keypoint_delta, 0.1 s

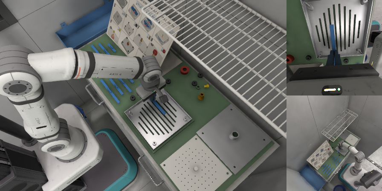R -29 782 383, 0 100 1, -80 1 -60, 3. Base. Camera 868, -8 89 45, 100 9 0

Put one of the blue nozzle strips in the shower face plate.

R521503458496500496504500502
